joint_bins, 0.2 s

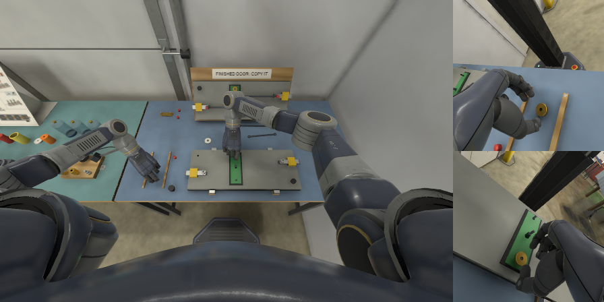R joints 1 67 -88 42 98 -102 -137, 448 -38 71, 0 0 -100, -100 2 0, 18, tips 17 24 106, 17 70 107, 6 44 75, -10 40 67, -22 39 60. L joints 67 72 -113 73 108 -86 -131, 347 336 46, 0 0 -100, 71 71 0, 37, tips 15 -21 124, 24 -73 125, 7 -73 125, -10 -40 66, -21 -39 60. Torso joints 698. Base. Head 0 60. Camera 101 2 692, 50 0 -87, 0 -100 0

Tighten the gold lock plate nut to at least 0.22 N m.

118 130 119 124 121 124 97 48 128 128 128 128 128 128 128 128 128 128 128 128 128 128 128 128 128 128 129 128 128 129 98 128 128 128 128 128 128 128 128 128 128 128 128 128 128 128 127 128 128 128 128 128
